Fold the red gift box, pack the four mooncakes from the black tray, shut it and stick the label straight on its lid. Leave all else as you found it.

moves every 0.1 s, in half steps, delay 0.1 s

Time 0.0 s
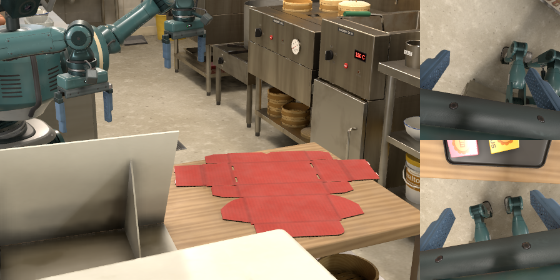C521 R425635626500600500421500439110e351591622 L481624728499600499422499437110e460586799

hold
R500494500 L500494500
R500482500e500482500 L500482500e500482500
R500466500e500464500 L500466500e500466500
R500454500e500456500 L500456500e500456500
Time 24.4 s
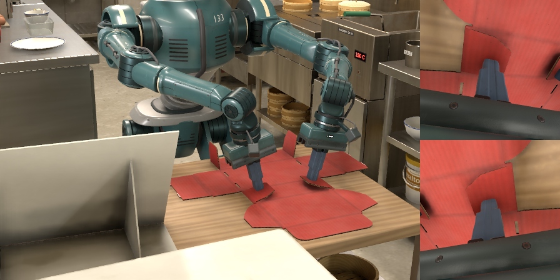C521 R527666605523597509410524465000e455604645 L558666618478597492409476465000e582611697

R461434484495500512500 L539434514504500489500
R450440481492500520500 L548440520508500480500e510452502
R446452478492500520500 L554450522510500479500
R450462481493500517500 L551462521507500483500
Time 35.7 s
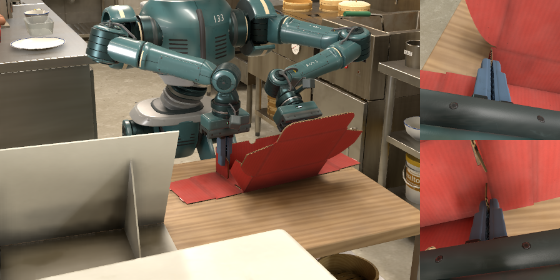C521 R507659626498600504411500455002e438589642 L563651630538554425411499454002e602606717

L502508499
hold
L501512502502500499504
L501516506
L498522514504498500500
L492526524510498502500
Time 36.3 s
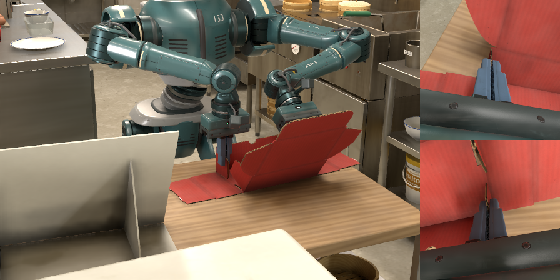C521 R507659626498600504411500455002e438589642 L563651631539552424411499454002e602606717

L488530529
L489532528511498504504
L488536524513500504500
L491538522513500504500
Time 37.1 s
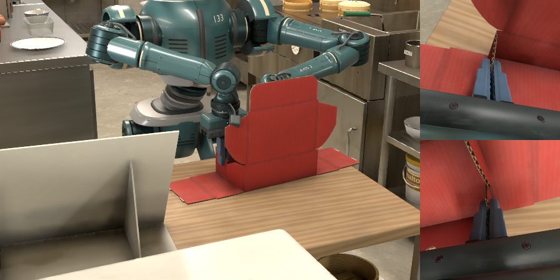C521 R507659626498600504411500455002e438589642 L558658639537557427411499454003e602609717

L507536496
hold
hold
R503500496499500498518
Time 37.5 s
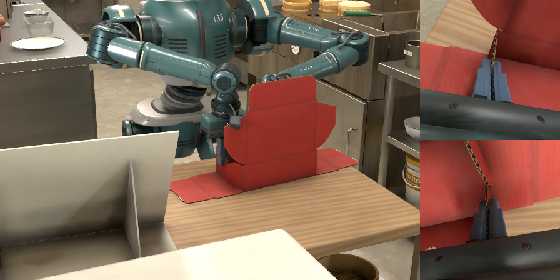C521 R507659626497600505411500455002e438589642 L558658639537558427411499454002e602609717

hold
hold
hold
hold
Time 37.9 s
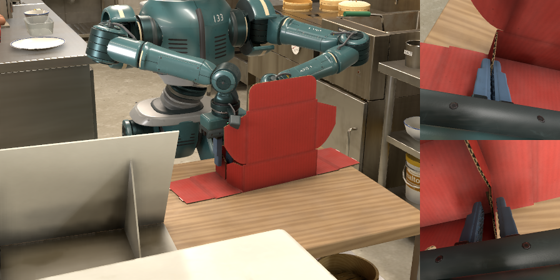C521 R507659626498600505411500455020e438589642 L558659639537558428411499454003e602609717

R501502497
R498480496500500500503
R497440495
R484430486500498500496
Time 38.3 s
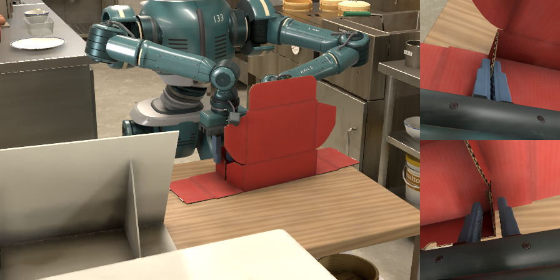C521 R507655625498600505411500455023e437588642 L559659638537558428411499454003e602610717

R462454470498498501500
R442486453498500501490 L504526500
R431506443497500499500
R424516440497498499496e443506502
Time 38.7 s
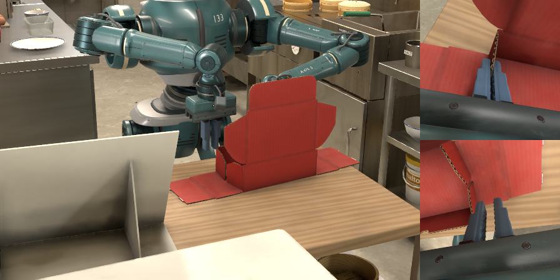C521 R497647618499600503411500455013e430584643 L559659638537558428411499454002e602610717

R422518439497498499500e448504504
R424516440497498499493
R424516440497500499500
R442512453497500499500
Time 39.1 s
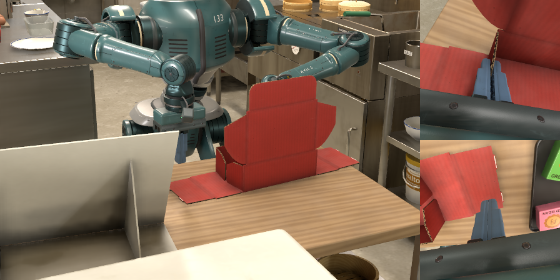C521 R482650607500600501411500453000e418586644 L559659638537558428411499454002e602610717

R472508476
hold
hold
hold
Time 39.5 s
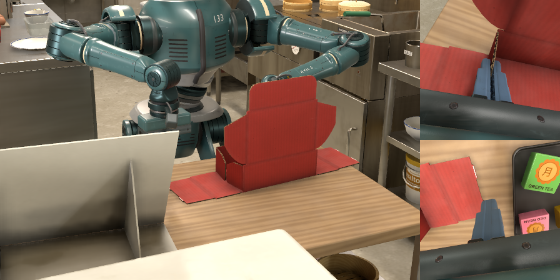C521 R474651601500600500411500453000e414588644 L559659638537558428411499454002e602610717

hold
R505502497
hold
hold
hold
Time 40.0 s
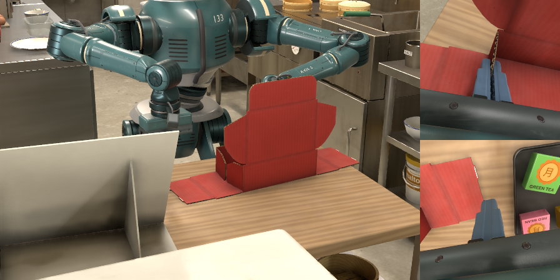C521 R474651601500600500412500453000e414588644 L559659638537558428411499454002e602610717

R504548500
R505588502
R505588502
R506560504
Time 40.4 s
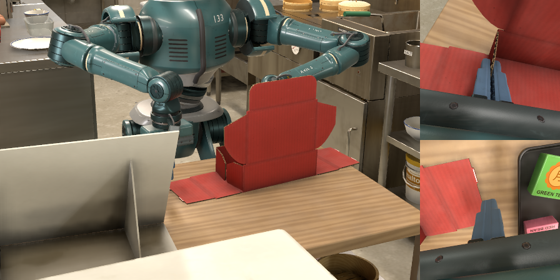C521 R475661601500600500411500454000e415592643 L559659638537558428411499454002e602610717

R513532507
R517510507
R513496504
R511486504501498497500
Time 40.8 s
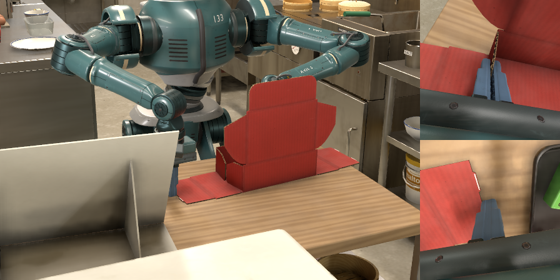C521 R476669602499600500411499454000e416596643 L559659638537558428411499454002e602610717

R513474504506498486500
R517466507514498475500
R521466510518500469500
R525470510519500468500e478508505
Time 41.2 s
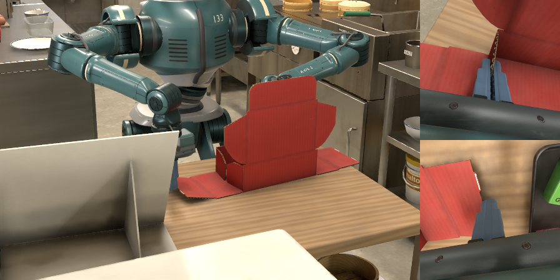C521 R477663603508600504412509453000e413595643 L559659638537558428411499454002e602610717

R530472514519500466500e481508503
R535476516519500466500
R539488519519500466500
R535498516517500467500
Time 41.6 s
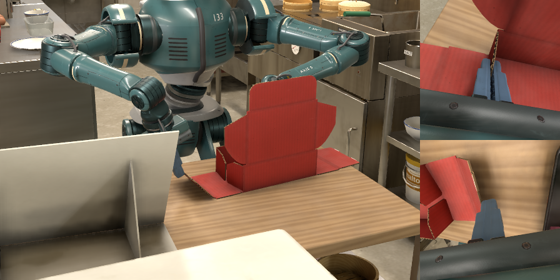C521 R482657606532593517418536456000e409597644 L559659638537558428411499454002e602609717

R531514513512500476500
R529532512507500487500
R523546511502500499500
R518546509498500505500
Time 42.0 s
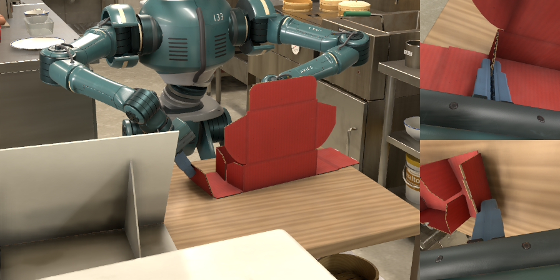C521 R489660609547584525425554460000e408603645 L559659638537558428411499454002e602609717

R514520506496500509500
R513490507493498513510
R518464509489498519507
R526448511488500524518e535442493
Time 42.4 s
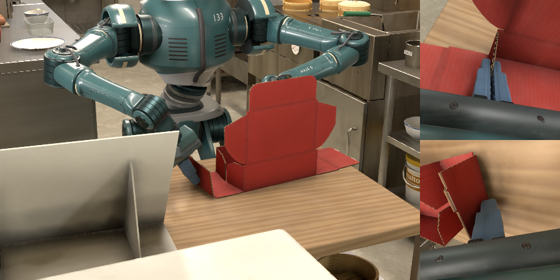C521 R491664610543587522423549459000e410603644 L559659638537558428411499454002e602609717

R533446517487500527500e546442493 L504526500504500500500
R539450519485500528526e554446495
R545464522485500528500
R545478522487500527521
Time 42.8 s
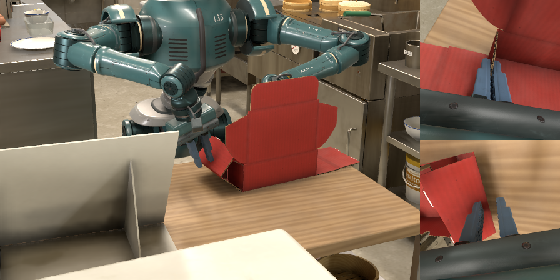C521 R497652613524596512415527455025e419591643 L559659638537559428411499454002e602609717

R545490522489500523500
R542500521490500521519
R536508518491500518500
R530512514493498513500
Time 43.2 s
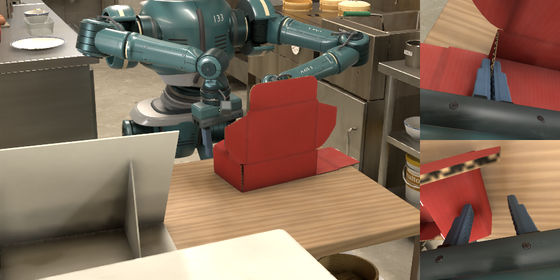C521 R507648618506600503412507454054e434585643 L559659638537558428411499454002e602609717

R522522509496498506500
R516532505496500502487
R513532500486500494500
R513524495475500486483
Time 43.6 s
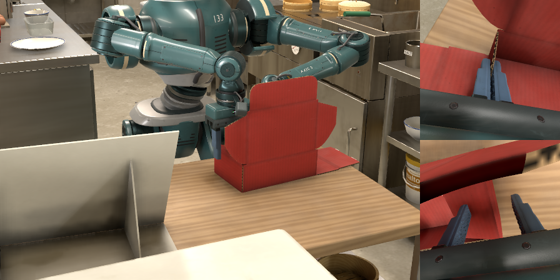C521 R512652621500600499412500453056e441585643 L559659638537558428411499454002e602609717

R512518489469500484500
R512518483469500482497e480488501
R510522479469500482500e485490501
R508524476469502482492
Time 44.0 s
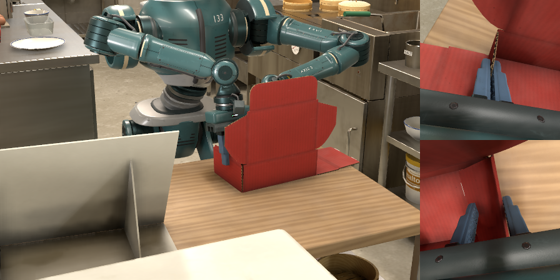C521 R514656619512597477412500453037e437584643 L559659638537558428411499454002e602610717

R507528474469502484500
R506530477471500483493
R503524483480498488500
R500514487488500495490
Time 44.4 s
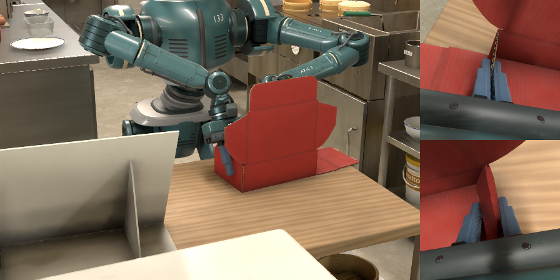C521 R516661615524586455411500453024e434584643 L559659638537558428411499454002e602609717

R496512484493502499500
R499510485495500498500
R498508487497500499491
R499508489500502500492
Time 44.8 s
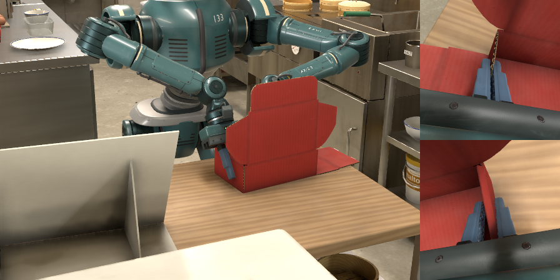C521 R515662613527582450412500453016e433586643 L559659638537558428411499454002e602610717

R501506493501502502494
R501506493499502503494
R502506495498500501494
R502504495500502500495
